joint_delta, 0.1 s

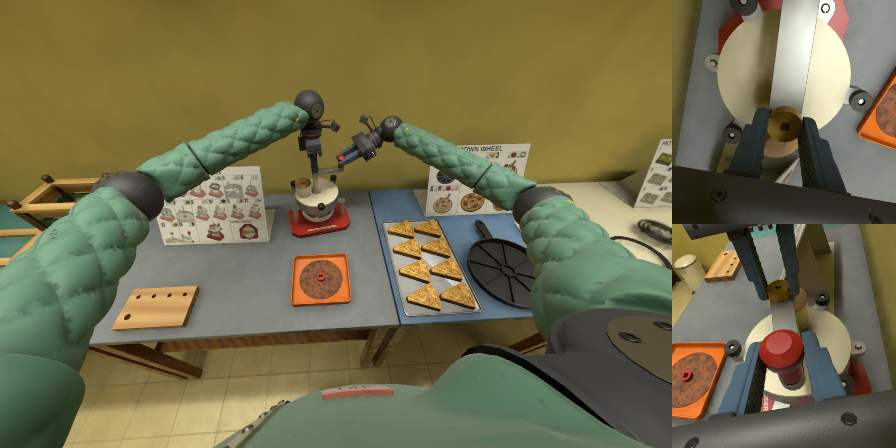R joints 58 49 -57 87 -51 68 -73, 849 -218 278, -6 90 -43, 100 7 0, 31. L joints 77 13 -76 81 -105 99 153, 843 -115 269, 0 0 -100, -100 4 0, 26. Torso joints 781. Base. Head -14 47. Camera 145 -24 738, 65 -16 -74, -24 -97 0

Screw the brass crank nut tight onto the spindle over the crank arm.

R500500500500501500500498 L509502487500511492333474 B500500500
